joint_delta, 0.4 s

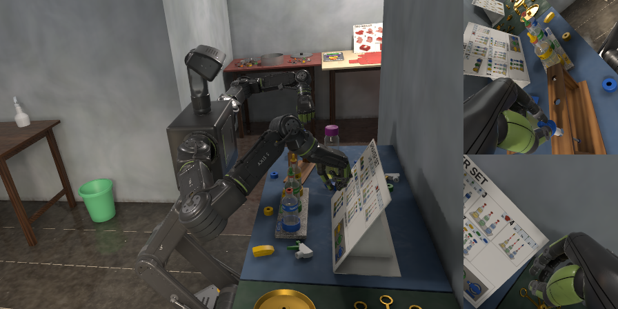R joints 83 73 -53 121 79 -81 34, 449 -288 1113, 10 2 -99, 97 21 10, 4, tips 15 37 125, 24 56 125, 6 56 125, -10 40 66, -21 40 60. L joints 55 91 -48 94 127 -91 -80, 342 433 1006, 0 0 -100, -6 100 0, 0, tips 15 -38 124, 16 -56 125, 6 -44 64, -10 -41 57, -21 -41 51. Torso joints 406. Base. Camera 408 -1219 1642, -22 89 -41, 98 19 -11

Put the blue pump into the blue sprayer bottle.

R500500500500500500500501t500500500i500500500m500500501r500500500l500500500 L518497522486516465515500t502487495i502513495m500499499r500498499l500499499 B500500500
